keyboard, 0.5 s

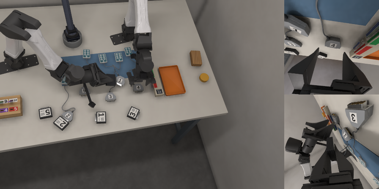R 14 1095 599, 88 23 41, -32 93 18, 16. L 154 1139 618, 7 86 -51, 99 0 13, 73. Camera 1984, 13 89 44, 99 -15 0

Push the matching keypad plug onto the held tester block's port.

R> a1 f4 w2 k11 q7 l7 x10 L> d1 f1 x1
